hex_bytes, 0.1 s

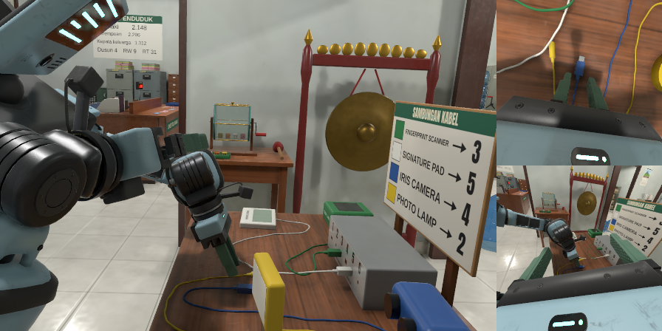R -113 96 505, 33 7 94, 90 -33 -29, 110. L -18 370 730, 41 91 -2, -6 0 -100, 31. Camera 428, 1 21 98, 100 -4 0

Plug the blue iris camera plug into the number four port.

800800800800800800000810802839800800800B84
